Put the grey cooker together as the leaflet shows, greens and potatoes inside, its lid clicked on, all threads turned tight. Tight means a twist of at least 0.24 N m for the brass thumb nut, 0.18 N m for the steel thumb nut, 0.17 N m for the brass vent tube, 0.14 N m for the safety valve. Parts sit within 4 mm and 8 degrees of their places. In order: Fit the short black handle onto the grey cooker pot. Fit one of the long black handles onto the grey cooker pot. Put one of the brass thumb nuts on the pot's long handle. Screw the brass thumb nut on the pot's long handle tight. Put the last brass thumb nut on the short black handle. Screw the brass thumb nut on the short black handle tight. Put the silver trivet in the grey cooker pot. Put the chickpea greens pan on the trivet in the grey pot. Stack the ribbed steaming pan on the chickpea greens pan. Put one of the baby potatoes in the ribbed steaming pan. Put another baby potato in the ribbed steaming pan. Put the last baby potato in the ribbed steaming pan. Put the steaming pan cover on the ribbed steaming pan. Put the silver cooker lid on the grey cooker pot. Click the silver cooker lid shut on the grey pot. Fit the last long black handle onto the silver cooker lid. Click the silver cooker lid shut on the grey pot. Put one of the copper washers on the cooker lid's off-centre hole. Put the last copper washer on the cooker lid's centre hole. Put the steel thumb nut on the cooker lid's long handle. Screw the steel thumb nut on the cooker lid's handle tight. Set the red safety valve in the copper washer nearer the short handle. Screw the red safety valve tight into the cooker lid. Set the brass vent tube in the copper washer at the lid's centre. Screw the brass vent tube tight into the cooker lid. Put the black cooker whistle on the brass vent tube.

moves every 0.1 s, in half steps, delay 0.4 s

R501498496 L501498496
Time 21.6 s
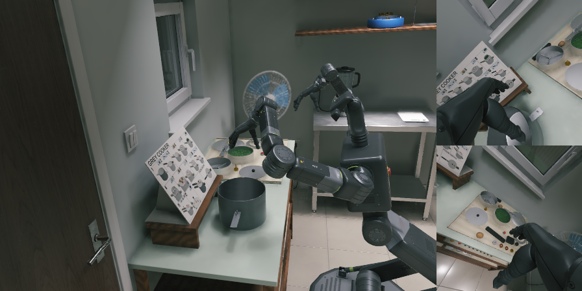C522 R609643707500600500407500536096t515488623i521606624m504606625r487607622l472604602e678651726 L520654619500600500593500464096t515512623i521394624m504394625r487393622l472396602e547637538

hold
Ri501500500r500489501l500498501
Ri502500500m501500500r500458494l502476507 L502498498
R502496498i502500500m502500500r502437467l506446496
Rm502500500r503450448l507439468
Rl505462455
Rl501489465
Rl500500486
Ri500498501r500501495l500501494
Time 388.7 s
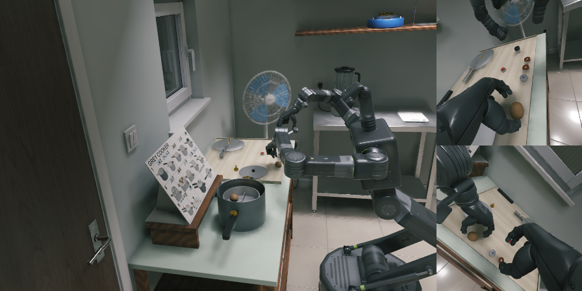C522 R586677726500600500401500510046t515516624i524577625m506577625r490540566l479539560e668649773 L569711704516599507539500408060t515490624i524416625m506416625r490460567l479461560e573672600

L501506496500488500500
L501508496500488500500e500496498
L501510496500492500500e500496498
L499508496
L501510496
L500508498
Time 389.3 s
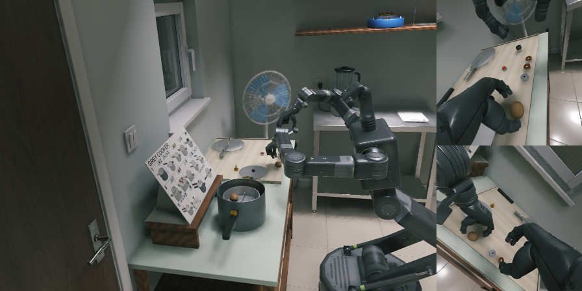C522 R586677726500600500401500510046t515516624i524577625m506577625r490540566l479539560e668649773 L569711703516598507542500409060t515490624i524416625m506416625r490460567l479461560e573672599

L502508498
L502508498
L502510498
L500510498
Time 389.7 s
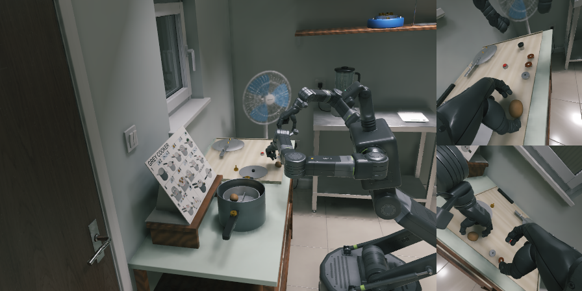C522 R586677726500600500401500510046t515516624i524577625m506577625r490540566l479539560e668649773 L569714703516598508546500411060t515490624i524416625m506416625r490460567l479461560e573672599

L500510498
L502508498
L503508496
hold
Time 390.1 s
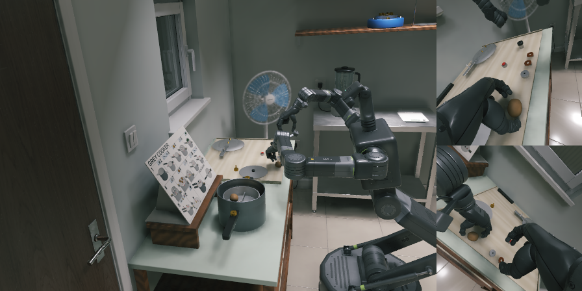C522 R586677726500600500401500510046t515516624i524577625m506577625r490540566l479539560e668649773 L569716703516598508546500411060t515490624i524416625m506416625r490460567l479461560e573673599

hold
hold
Lt500495500i500506500m500506500
Lt500489500i500511500m500511500
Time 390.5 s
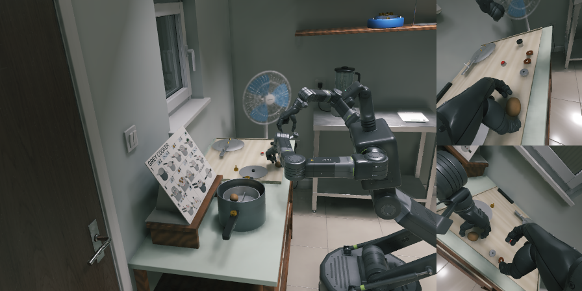C522 R586677726500600500401500510046t515516624i524577625m506577625r490540566l479539560e668649773 L569718703516598508545500411060t515490624i524416625m506416625r490460567l479461560e573675598

Lt500488500i500512500m500512500
Lt500489500i500511500m500511500
Lt500501500i500505500m500505500
Lt500499499i500502499m500500499r500500499l500500499
Lt501492498i499504499m500501499r500500498l500500498
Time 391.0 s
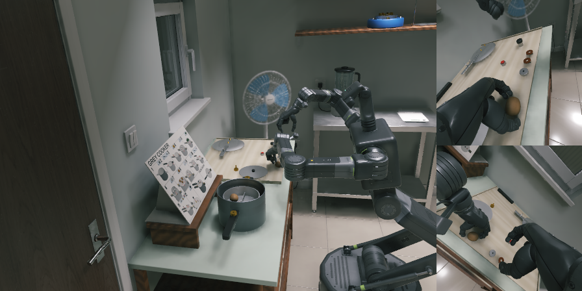C522 R586677726500600500401500510046t515516624i524577625m506577625r490540566l479539560e668649773 L569719703516598508546500411050t515486625i524421625m506421625r490460567l479461560e573675598

Lt502485497i499505498m500504498r500500497l501500497
Lt502485498i499507499r500500497
Lt501486498i499509499m500506499r500500497l501499497
Lt501489498i499508499m500505499r500500497
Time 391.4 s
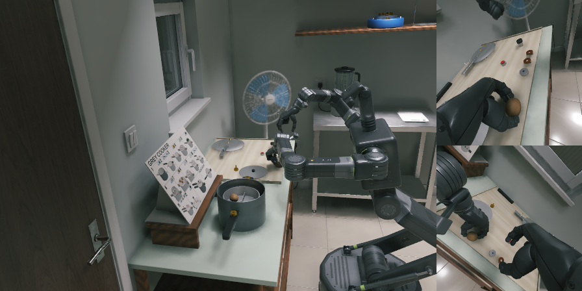C522 R586677726500600500401500510046t515516624i524577625m506577625r490540566l479539560e668649773 L569719703516598508546500411038t515482625i524428626m506430625r490460566l479461560e573675598

Lt501492498m500504499r500500497l500500498
Lt501491498r500500497l500500498
L501496496i499507498m500503499l500500498
L494492483i499506499r500499497l500499498
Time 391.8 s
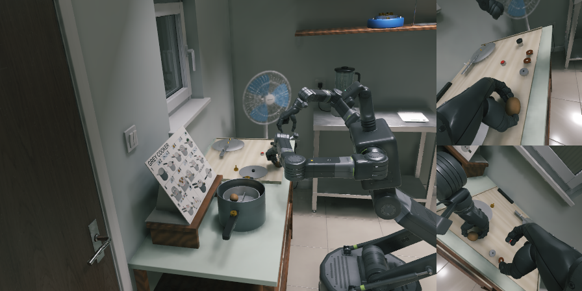C522 R586677726500600500401500510046t515516624i524577625m506577625r490540566l479539560e668649773 L569719703516598508546500411035t515479624i524427626m506430625r490460563l479461557e573675598

L486484466
L476474440
L469466419r500499499l500499498
L464462406e499484415
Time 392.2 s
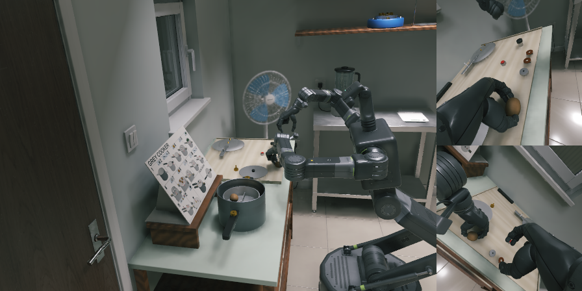C522 R586677726500600500401500510046t515516624i524577625m506577625r490540566l479539560e668649773 L569718703516598508546500411036t515480624i524428625m506431625r490460559l479460553e573675598

L461460402500502500500e504482414
L461458402t502489498i499507499r499499499e507486416
L461460400t502487498i499508499m500504499e513492417
L461460400t502486497i499509498m500505498r499499499e516492424
